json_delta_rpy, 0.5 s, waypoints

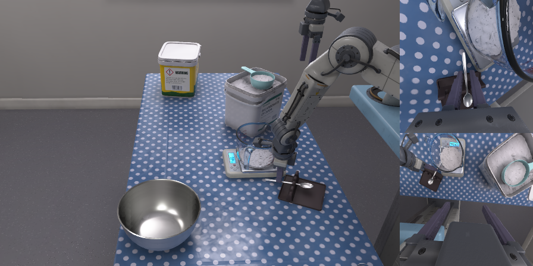R 499 -350 357, 0 0 -100, 0 -100 0, 80. L 594 -137 39, -14 -29 -95, -37 -87 32, 16. Camera 926 789 840, -5 -83 -56, -100 5 2

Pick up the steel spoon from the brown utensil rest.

{"right": {"position": {"x": -0.1, "y": 0.0, "z": 0.2}}, "left": {"position": {"x": -1.4, "y": -4.1, "z": -22.0}, "rotation": {"roll": -0.1, "pitch": -0.1, "yaw": 0.1}}}
